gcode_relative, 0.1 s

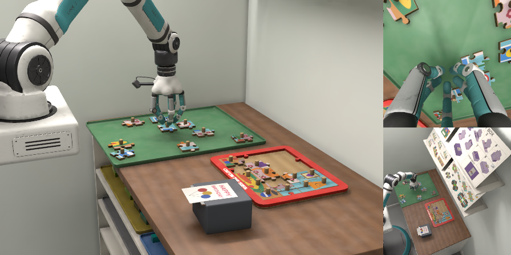R 527 384 826, 0 -1 -100, 97 23 0, 24, tips 0 -20 147, 19 -6 147, 12 16 146, -11 16 147, -19 -6 147. Base. Camera -9 -1254 1423, 33 88 -34, 93 -36 0

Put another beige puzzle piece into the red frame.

G91 G1 X-12.0 Y25.3 Z-0.2 A0.1 B-0.1 C3.7 S23.7
